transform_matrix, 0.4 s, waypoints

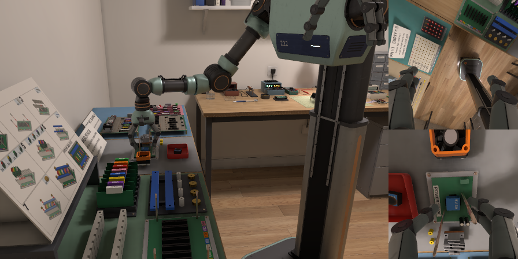R 550 -375 43, 0 0 -100, 93 -37 0, 54, tips 0 -36 146, 12 35 147, -12 35 147. L 411 362 495, 0 0 -100, 0 -100 0, 126, tips 0 75 145, 12 -74 147, -12 -74 147. Base. Camera 948 782 526, -45 -83 -33, -88 48 0
right matrix: 0.371 0.929 -0.001 0.550 0.929 -0.371 0.000 -0.375 -0.001 -0.001 -1.000 0.043; gripper: 0.054; thumb: 0.000 -0.036 0.146; index: 0.012 0.035 0.147; middle: -0.012 0.035 0.147
left matrix: 1.000 0.000 -0.002 0.411 0.000 -1.000 -0.001 0.362 -0.002 0.001 -1.000 0.495; gripper: 0.126; thumb: 0.000 0.075 0.145; index: 0.012 -0.074 0.147; middle: -0.012 -0.074 0.147
base: 0.000 0.000 0.000

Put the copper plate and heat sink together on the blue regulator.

right matrix: 0.369 0.929 -0.001 0.549 0.929 -0.369 -0.001 -0.378 -0.001 0.000 -1.000 0.117; gripper: 0.068; thumb: 0.000 -0.043 0.146; index: 0.012 0.043 0.147; middle: -0.012 0.042 0.147
left matrix: 1.000 0.000 -0.001 0.411 0.000 -1.000 -0.001 0.362 -0.001 0.001 -1.000 0.495
